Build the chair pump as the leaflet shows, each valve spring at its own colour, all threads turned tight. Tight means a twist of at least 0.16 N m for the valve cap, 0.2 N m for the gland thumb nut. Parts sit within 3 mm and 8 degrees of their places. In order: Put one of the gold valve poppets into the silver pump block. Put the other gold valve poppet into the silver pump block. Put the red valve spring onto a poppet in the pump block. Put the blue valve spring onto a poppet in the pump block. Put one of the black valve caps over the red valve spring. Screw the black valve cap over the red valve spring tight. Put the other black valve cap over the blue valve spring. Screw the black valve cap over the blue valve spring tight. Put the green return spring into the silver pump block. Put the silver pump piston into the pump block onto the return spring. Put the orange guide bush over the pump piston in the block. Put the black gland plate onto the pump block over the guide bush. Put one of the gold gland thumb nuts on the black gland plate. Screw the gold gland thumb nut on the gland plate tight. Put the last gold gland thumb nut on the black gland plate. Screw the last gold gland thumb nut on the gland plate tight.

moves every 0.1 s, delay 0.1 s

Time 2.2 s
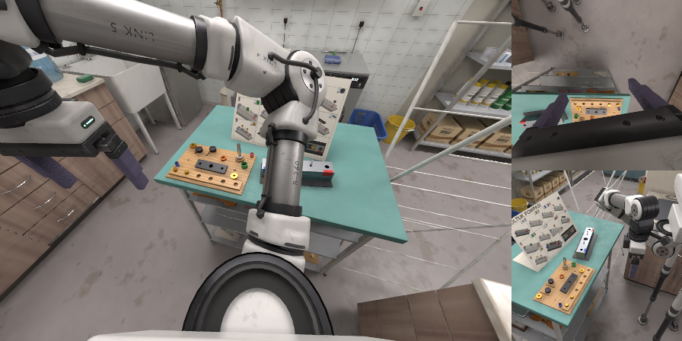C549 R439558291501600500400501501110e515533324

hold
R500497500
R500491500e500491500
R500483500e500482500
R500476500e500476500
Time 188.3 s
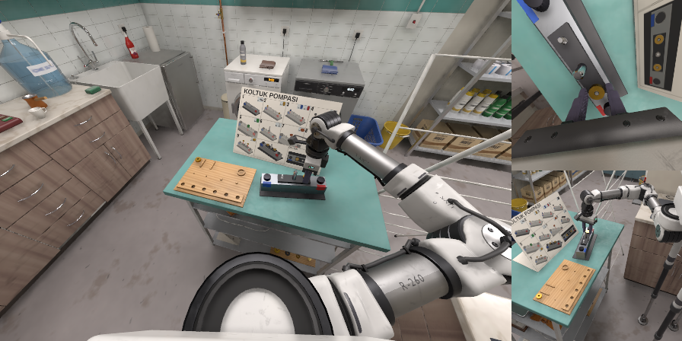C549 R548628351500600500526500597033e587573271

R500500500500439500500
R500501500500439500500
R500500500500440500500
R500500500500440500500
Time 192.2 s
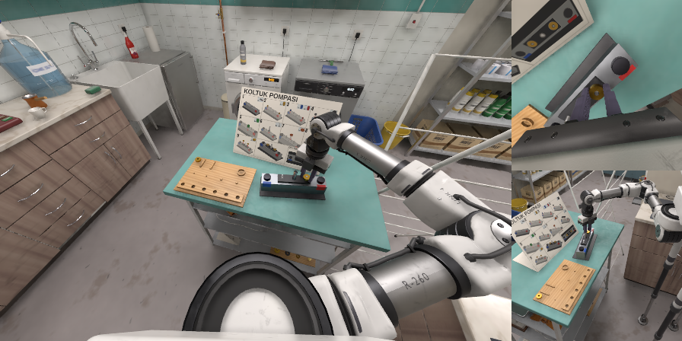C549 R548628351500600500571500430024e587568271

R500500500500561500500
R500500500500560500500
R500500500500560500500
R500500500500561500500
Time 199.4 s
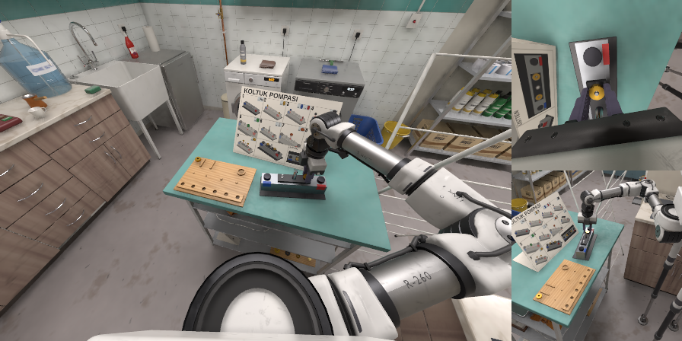C549 R548628351500600500505500400025e587566271

R500500500500500500510
R500500500500500500508
hold
hold
R500496500
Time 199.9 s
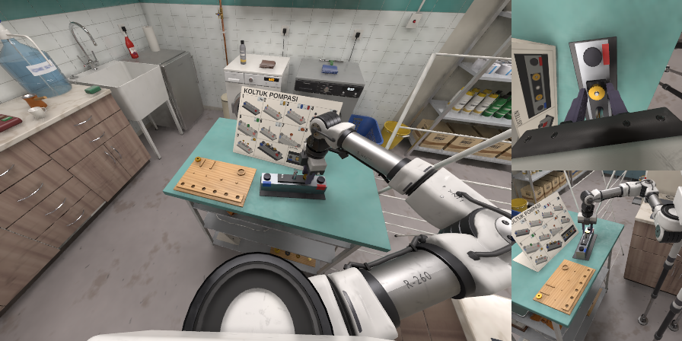C549 R548628351500600500505500400035e587566271

R500489500
R497479501500498500500
R492471503500495500500
R482467506500487500500
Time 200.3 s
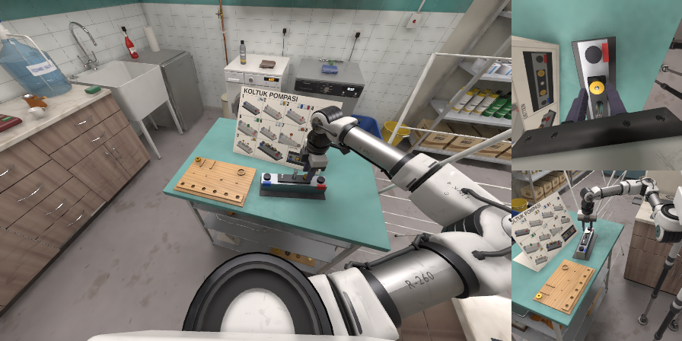C549 R547622351500600500507500400033e586564271

R469468511500477500500
R457473515500469500500
R449481517500463501500
R446488518500461500500
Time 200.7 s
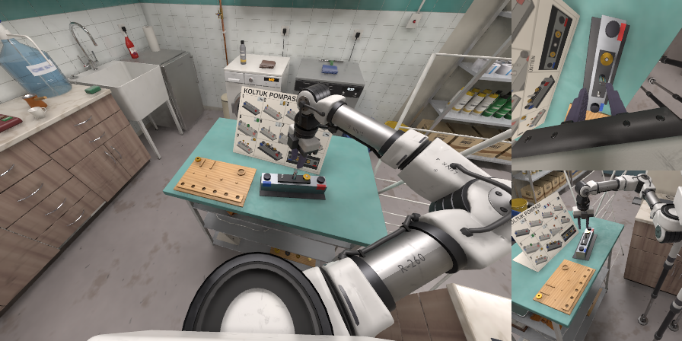C549 R534610356500600500540500408033e582558279

R444493518500460500500
R444497519500459500500e475505545
R444501519500459500500e472509545
R444504519500459500500
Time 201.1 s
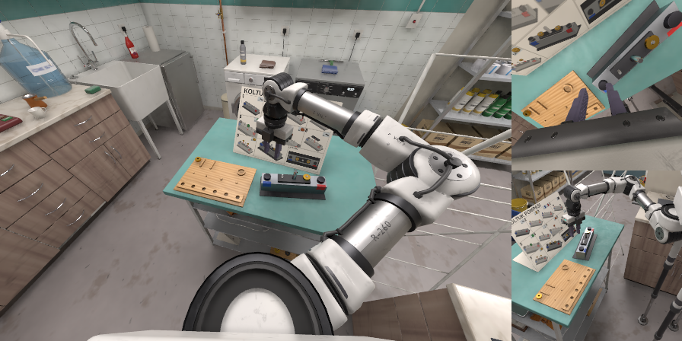C549 R511608363500600500583500445033e573558296

R445506518500460500500
R445507518500460501500
R445509518501460501500
R445511518501460501500
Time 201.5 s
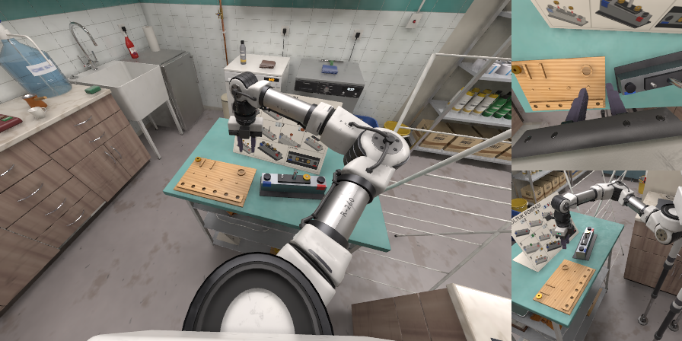C549 R489610371500600499600500499033e559561313

R445512518501460500500
R446514518500460500500
R446515518500461500500
R447518518501461501500
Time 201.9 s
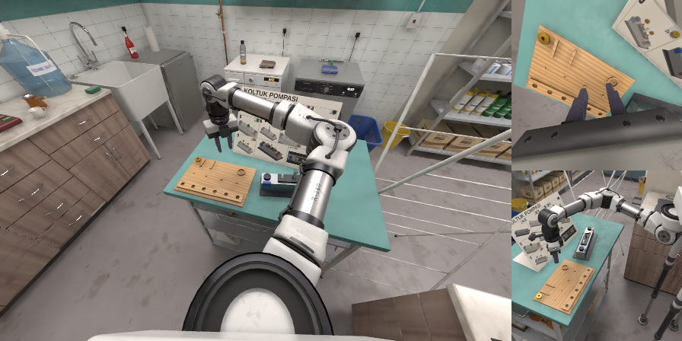C549 R467615378500600499585500552033e542565326

R448520518501462501500
R450522517501463501500
R451525516501464500500
R457527514501468500500
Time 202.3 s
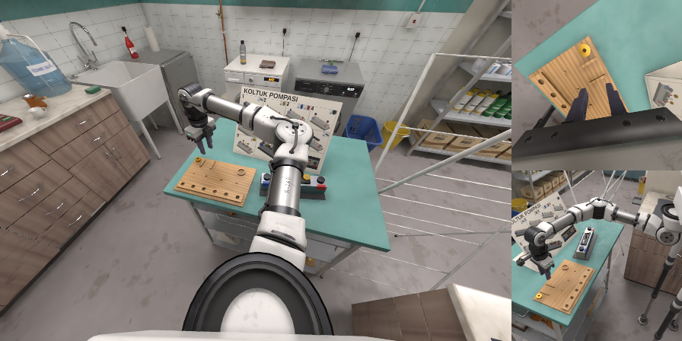C549 R446624385500600499547501588033e522570335

R466528512501475500500
R477525509500483501500
R488521505500490501500
R495515502
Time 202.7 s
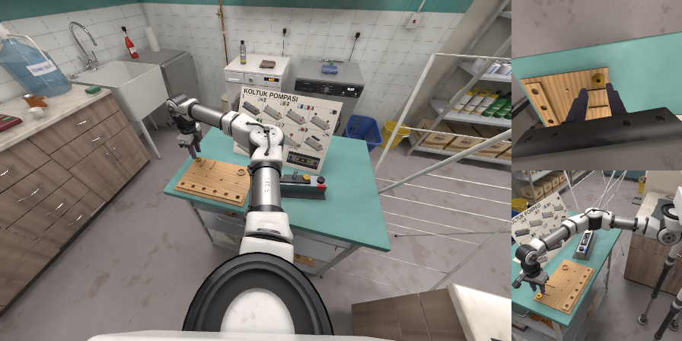C549 R433634390500600499516501599033e506575337

R499507501501499500500
hold
hold
hold
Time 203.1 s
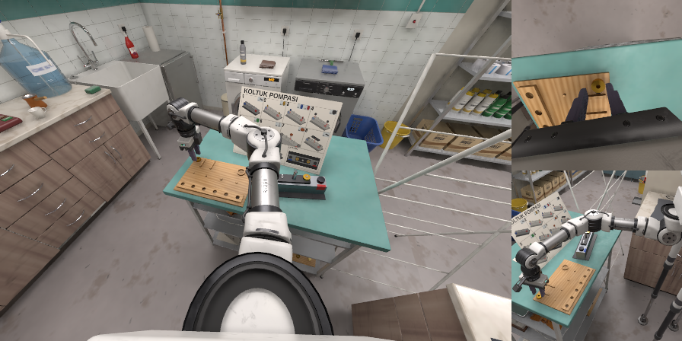C549 R432637390500600500514500599033e504577338

R501505501500500500504
R501510502
R501513502
R500512501
R500509500
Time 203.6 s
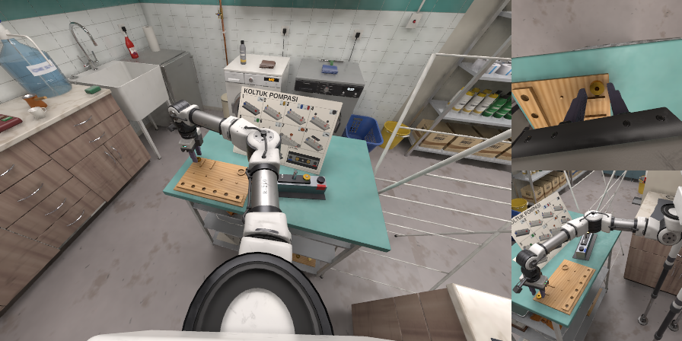C549 R432640391500600500514500599037e504579337

R500506500
hold
hold
R500500500
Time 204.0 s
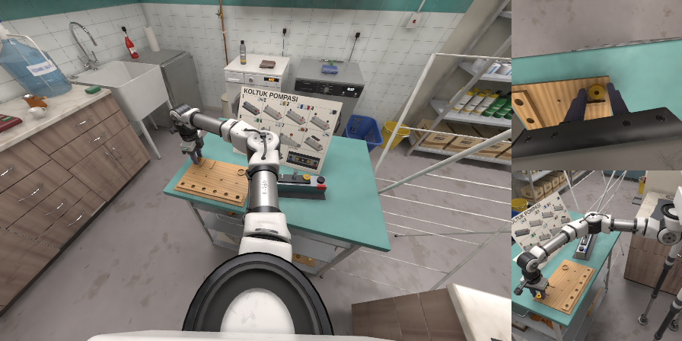C549 R432643391500600500514500599037e504580337

hold
hold
R500500500500500500462
hold
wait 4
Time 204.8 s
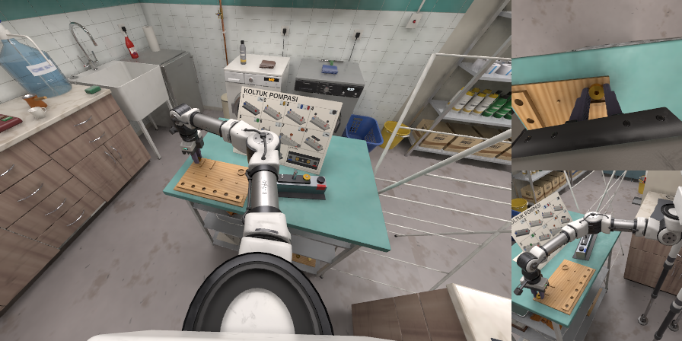C549 R432643391500600500514500599024e504580337

R500496500
R501489500
R507482498500496500500
R517477493500489500500
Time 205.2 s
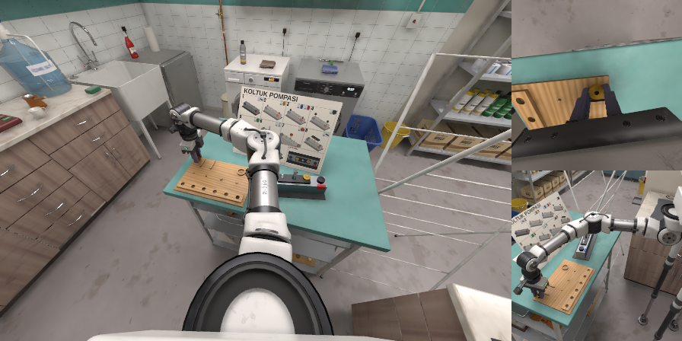C549 R432641391500600500514500599024e504579337

R530476488500480500500
R541476484500472501500e546492493
R549479480499467500500e553494488
R553482478499465500500
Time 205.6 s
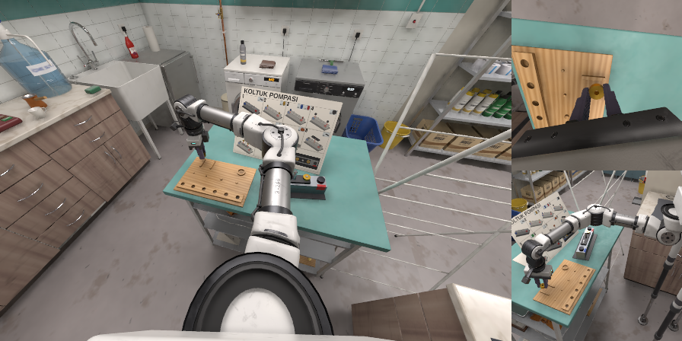C549 R443632386500600501489499599024e517575336

R554484478499464500500
R554485478499464500500
R555487478500463500500
R555489477500463500500
